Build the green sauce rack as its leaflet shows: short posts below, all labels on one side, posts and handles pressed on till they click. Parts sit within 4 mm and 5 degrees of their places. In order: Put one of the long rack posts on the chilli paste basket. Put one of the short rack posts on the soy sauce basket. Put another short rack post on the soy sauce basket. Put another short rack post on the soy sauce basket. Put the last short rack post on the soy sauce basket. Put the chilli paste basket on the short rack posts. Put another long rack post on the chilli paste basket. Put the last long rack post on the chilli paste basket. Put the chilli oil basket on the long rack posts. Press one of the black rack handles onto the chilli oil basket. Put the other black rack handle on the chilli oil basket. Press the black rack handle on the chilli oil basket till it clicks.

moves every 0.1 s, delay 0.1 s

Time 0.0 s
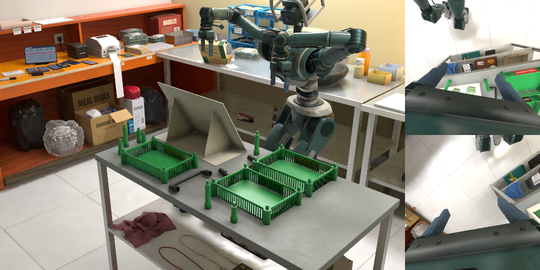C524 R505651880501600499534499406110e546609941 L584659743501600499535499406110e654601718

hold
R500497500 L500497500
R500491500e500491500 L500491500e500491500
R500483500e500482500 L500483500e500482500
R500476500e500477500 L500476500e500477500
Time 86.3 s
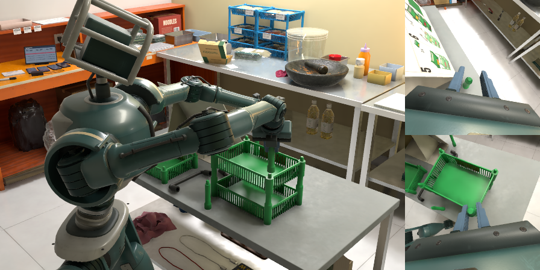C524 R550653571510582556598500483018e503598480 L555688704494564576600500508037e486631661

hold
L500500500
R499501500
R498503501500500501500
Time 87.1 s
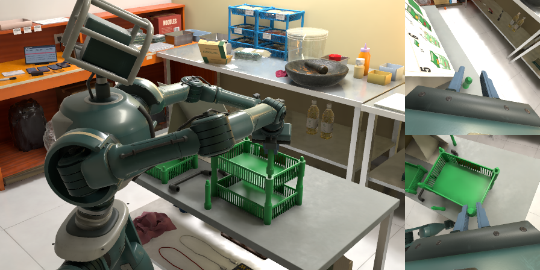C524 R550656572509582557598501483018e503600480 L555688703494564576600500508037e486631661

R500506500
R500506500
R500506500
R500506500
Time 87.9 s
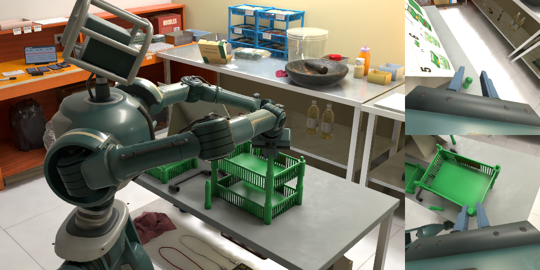C524 R550659572510581557598501482018e504602480 L555687703494564576600500508037e486631661

R500512500e500500502
R500514500e501502503
R500516500
R501501500500500500500
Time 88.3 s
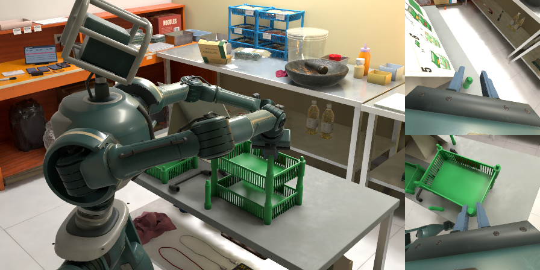C524 R550659572510581558598501482018e504601480 L554687703494564576600500508037e486631661

R500501500499500501500
R501501501
hold
hold
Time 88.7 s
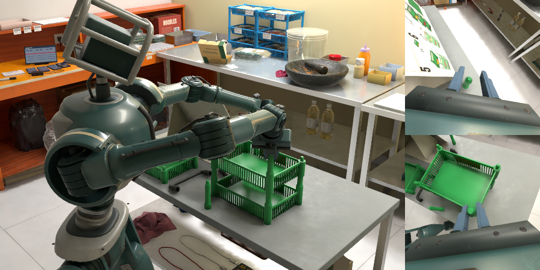C524 R550659572509581558598501482018e503601480 L555688703494564576600500508037e486631661

hold
R499501500499499500500 L499509500
L498517501501501500500
L498522501
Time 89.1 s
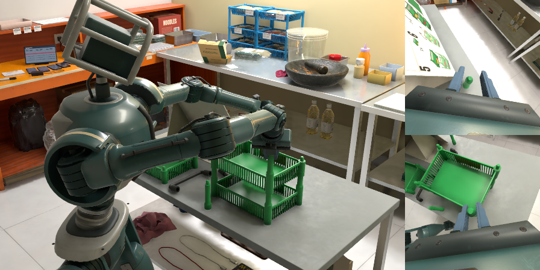C524 R550659572509581558598501483018e503601480 L555691703494564577600500508037e486632661

R499501500499500500500 L499523501
L500522500
R500501500 L500519499
L499511500
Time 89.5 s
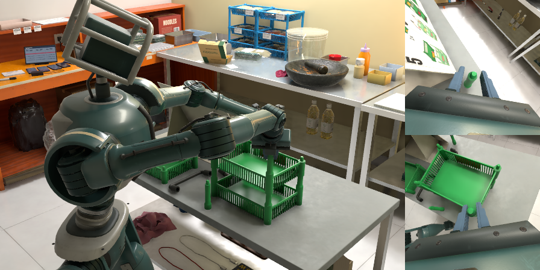C524 R550659572509581558598501483018e503601480 L554701704494563577600500507037e488636659

hold
hold
R500501500499500500519 L501500500500500501463
hold
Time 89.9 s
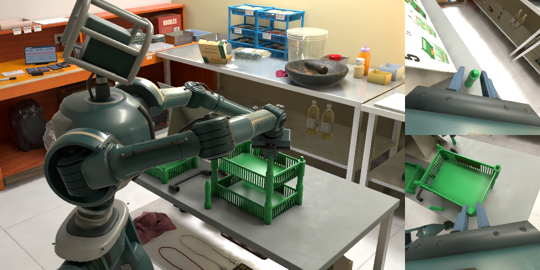C524 R550659572509581558598501482018e503601480 L554701704494563577600501507032e489636659

hold
hold
hold
hold
hold
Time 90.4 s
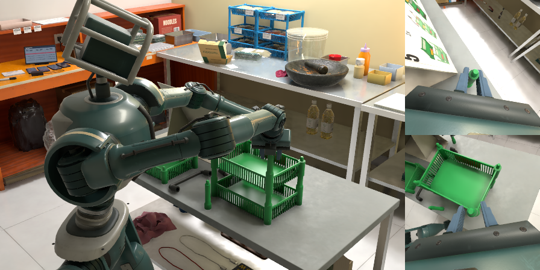C524 R550659572509582557598501483037e503601480 L554701704494563577600501507018e489636658

hold
R500486500 L499487499
R499471498 L498474495500502500500
R495462488 L496466484500507499500
R489463477500501500500 L493465473500512500500
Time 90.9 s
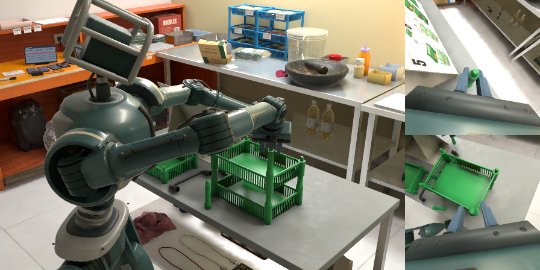C524 R549649570509582557598501483037e502596478 L554692701498564577600500503018e484632662

R484471464500502500500 L491465464500515500500
R480481455500502500500e481478454 L490465460500516500500
R478489449500502500500 L489465459500517500500
R477494447500502501500 L489466458500517500500
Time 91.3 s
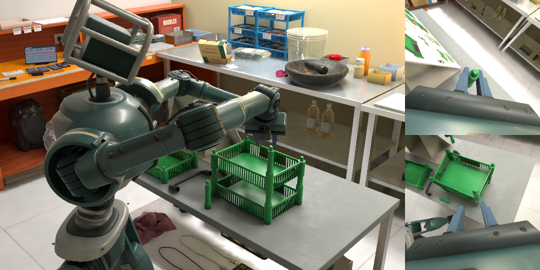C524 R540639549512581557598500479037e494587459 L549676682518564575597500476018e472626668

R477499447500502501500 L490467458500517500500
R477502448499502500500 L490466458500517501500
R477505449499502500500 L490466459500517501500
R478511451500502501500e469506458 L489466458500517500500
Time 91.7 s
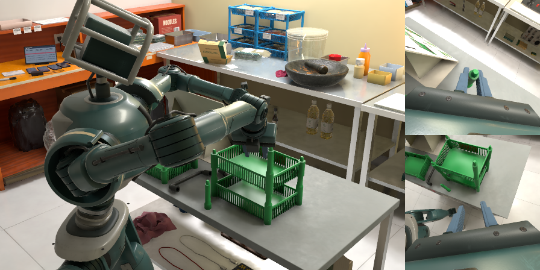C524 R531640530514582556597500476037e482587438 L545663667534564569590500456018e465623671

R482527459500503501500e475512466 L490468459500516500500
R487542468e484517474 L491472462500515500500
R490551476499502500500 L493483470500512501500
R492553481499502500500 L495493479500507501500
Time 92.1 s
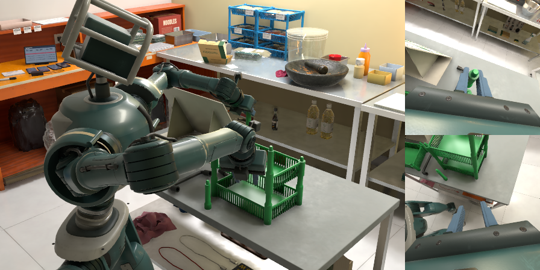C524 R524658515516582555596500473037e475593426 L541651650548564560578501437018e462621671

R493554483499502500500 L498501488500503500500
R494552483500502500500 L499504493
R494543486500502500500 L499504497499501500500
R495532490
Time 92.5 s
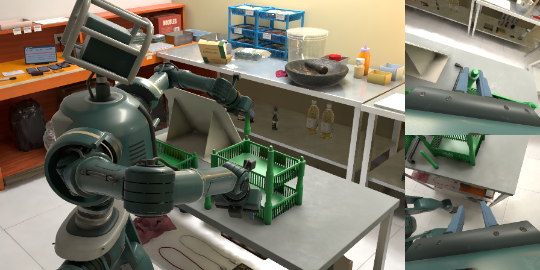C524 R522676510517582555595500470037e474602422 L541652647550564559576500435018e463621671

R497517495
hold
hold
hold
L500501500501500500500
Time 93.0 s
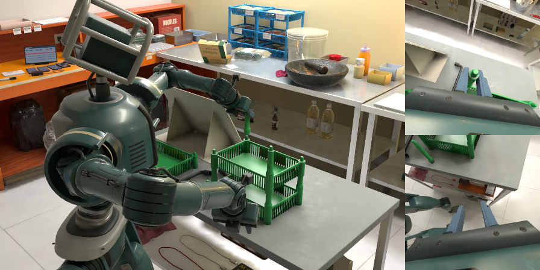C524 R521681508517582555595500470037e474604422 L541652648550564558576500435018e463621671

L500503500
L499504500501500500500
L499505500
L499505500
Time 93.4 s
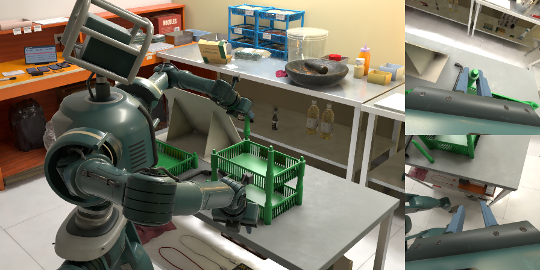C524 R521680508517582555595500470037e474604422 L540654648550564559576501435018e463621671

L500505500
L500505500
L500506500
L500506500
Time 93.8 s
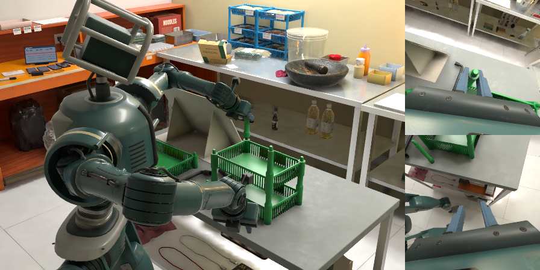C524 R521680508517582555595500470037e474604422 L540657648550563559576501435018e463621671

L500505500
L500505500
L500505500
L500506500
